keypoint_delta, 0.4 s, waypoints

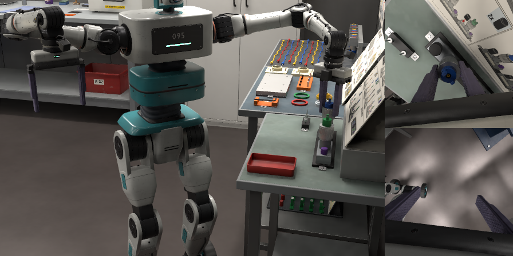R -401 525 1524, 0 100 0, -89 0 -45, 128. L 486 658 1813, 0 100 0, 66 0 -76, 46. Base. Camera 771, 0 37 93, 100 1 0

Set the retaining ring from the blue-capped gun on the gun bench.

R500500500 L490402503489500506510500497 B500500500
